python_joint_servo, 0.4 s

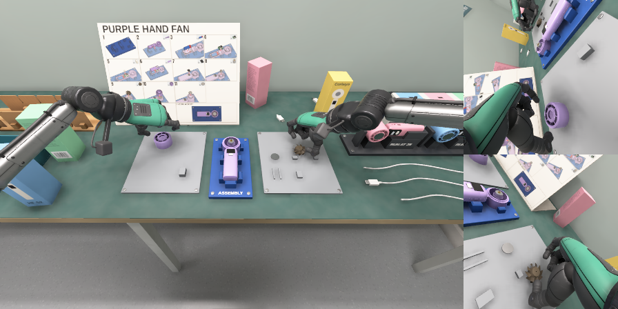R joints 111 57 -122 101 76 -29 24, 571 -199 24, 4 3 -100, 86 50 4, 28, tips 16 17 107, 16 77 108, 7 43 74, -10 40 66, -21 39 60. L joints 48 47 -36 94 73 -58 -60, 608 210 44, 45 8 -89, -25 97 -3, 41, tips 15 -9 117, 15 -85 118, 7 -43 74, -10 -40 66, -22 -39 59. Torso joints 210. Base. Head 0 39. Camera 156 0 450, 66 0 -75, 0 -100 0
right.servo_j([1.938, 0.992, -2.126, 1.771, 1.326, -0.509, 0.417])
right.gripper.move(0.028)
right.move_thumb(0.016, 0.017, 0.107)
right.move_index(0.016, 0.077, 0.108)
right.move_middle(0.007, 0.043, 0.074)
right.move_ring(-0.010, 0.040, 0.066)
right.move_little(-0.021, 0.039, 0.060)
left.servo_j([0.832, 0.823, -0.620, 1.641, 1.280, -1.010, -1.054])
left.gripper.move(0.041)
left.move_thumb(0.015, -0.009, 0.117)
left.move_index(0.015, -0.085, 0.118)
left.move_middle(0.007, -0.043, 0.074)
left.move_ring(-0.010, -0.040, 0.066)
left.move_little(-0.022, -0.039, 0.059)
torso.move(0.210)
base.move(0.000, 0.000, 0.000)
head.move(0.001, 0.680)

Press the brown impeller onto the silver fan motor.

right.servo_j([1.902, 0.980, -2.129, 1.762, 1.259, -0.492, 0.472])
right.gripper.move(0.026)
right.move_thumb(0.016, 0.019, 0.107)
right.move_index(0.016, 0.075, 0.108)
left.move_thumb(0.015, -0.008, 0.117)
left.move_index(0.015, -0.086, 0.118)
left.move_ring(-0.010, -0.041, 0.066)
left.move_little(-0.021, -0.039, 0.059)
